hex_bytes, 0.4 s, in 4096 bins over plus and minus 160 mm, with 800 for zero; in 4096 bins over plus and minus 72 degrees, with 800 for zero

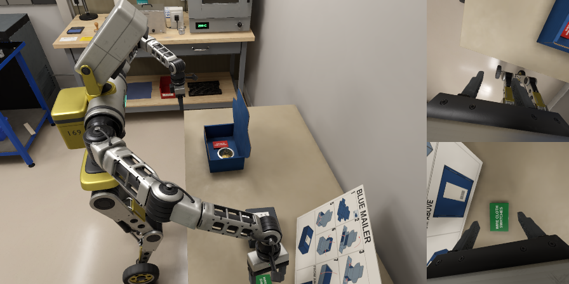R 166 869 316, 8 96 -27, -95 0 -30, 83. L -167 795 1147, 0 100 0, 19 0 -98, 60. Base. Camera 945, 0 68 73, 100 0 0

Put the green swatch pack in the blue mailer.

70F7FA9487C18008DB3E2800800800800800800740800800800
